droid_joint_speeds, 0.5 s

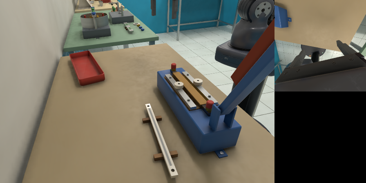R joints 41 20 88 0 72 -41, 365 -269 226, 0 0 -100, 0 -100 0, 110. Torso joints 496. Base. Camera 1048 332 399, -54 -65 -54, -74 67 -5

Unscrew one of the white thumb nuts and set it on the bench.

[0.00, 0.01, 0.00, 0.00, 0.00, 0.00, 0.00, 0.000, 0.044, -0.040, 0.000]
